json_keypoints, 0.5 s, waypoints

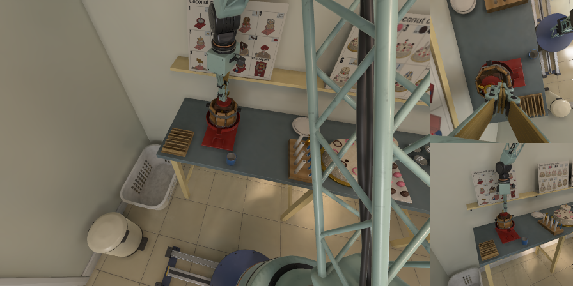R 735 346 276, 7 -1 -100, -94 33 -7, 0. Base. Camera 52 227 844, 58 13 -81, 22 -97 0
{"arm": {"points": [727.2, 346.4, 396.1, 744.8, 342.2, 277.0, 726.0, 348.9, 275.7]}, "base": [0.0, 0.0, 0.000]}

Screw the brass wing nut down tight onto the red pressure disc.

{"arm": {"points": [748.5, 346.7, 427.4, 781.0, 350.4, 308.5, 724.5, 342.8, 306.5]}, "base": [0.0, -0.6, 0.000]}
